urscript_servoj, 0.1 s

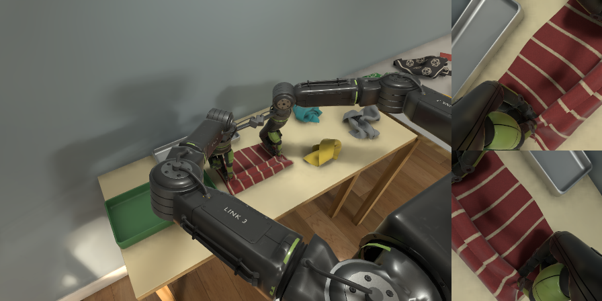R joints 80 17 -92 69 81 -79 39, 513 -63 817, -54 -13 -83, 81 20 -55, 0, tips 15 41 122, 17 53 124, 6 45 62, -10 43 56, -22 42 51. L joints 87 25 -105 74 -90 71 -143, 515 130 816, -54 11 -83, -81 17 56, 0, tips 20 -49 122, 24 -60 127, 5 -45 121, -11 -43 56, -22 -41 51. Torso joints 381. Base. Camera 53 390 1515, 59 -32 -74, -50 -87 -2
servoj([1.3930, 0.2976, -1.6094, 1.2094, 1.4086, -1.3742, 0.6891]) # right
rq_move(255) # right
set_thumb([0.015, 0.041, 0.122]) # right
set_index([0.017, 0.053, 0.124]) # right
set_middle([0.006, 0.045, 0.062]) # right
set_ring([-0.010, 0.043, 0.056]) # right
set_little([-0.022, 0.042, 0.051]) # right
servoj([1.5213, 0.4399, -1.8347, 1.2847, -1.5709, 1.2371, -2.4927]) # left
rq_move(255) # left
set_thumb([0.020, -0.049, 0.122]) # left
set_index([0.024, -0.060, 0.127]) # left
set_middle([0.005, -0.045, 0.121]) # left
set_ring([-0.011, -0.043, 0.056]) # left
set_little([-0.022, -0.041, 0.051]) # left
set_torso([0.381])
set_base([0.000, 0.000, 0.0000])

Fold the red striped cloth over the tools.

servoj([1.3866, 0.2757, -1.6098, 1.1632, 1.4193, -1.3861, 0.6643]) # right
rq_move(254) # right
set_thumb([0.019, 0.064, 0.112]) # right
set_index([0.022, 0.030, 0.112]) # right
set_middle([0.006, 0.046, 0.062]) # right
set_ring([-0.011, 0.043, 0.056]) # right
set_little([-0.021, 0.041, 0.051]) # right
servoj([1.5109, 0.4250, -1.8338, 1.2512, -1.5576, 1.2469, -2.5141]) # left
set_thumb([0.017, -0.058, 0.118]) # left
set_index([0.022, -0.046, 0.122]) # left
set_base([0.000, 0.000, 0.0002])
